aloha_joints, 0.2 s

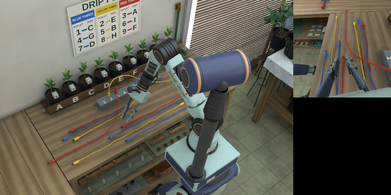R joints -15 41 -19 116 65 56 20, 440 159 75, -8 59 -80, 96 26 9, 26. Torso joints 368. Base. Camera -536 780 1486, 54 -41 -73, -58 -82 4
[-0.265, 0.708, -0.334, 2.022, 1.132, 0.971, 0.348, 0.18, 0.368, 0.000, 0.000, 0.000]

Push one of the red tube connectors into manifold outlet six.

[-0.205, 0.738, -0.305, 2.050, 1.235, 0.994, 0.354, 0.18, 0.368, 0.000, 0.000, 0.000]
